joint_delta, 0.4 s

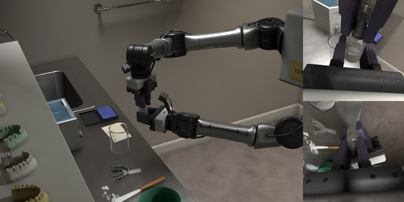R joints 78 49 -66 86 -99 104 118, 583 -351 203, 0 0 -100, -100 -10 0, 16. L joints 52 -23 -55 46 99 -13 113, 585 -353 153, 39 -92 0, -92 -39 0, 28. Torso joints 395. Base. Camera 1307 625 855, -54 -70 -47, -77 63 -5

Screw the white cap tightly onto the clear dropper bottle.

R504503491501506497837484 L498498504497502498492472 T501 B500500500
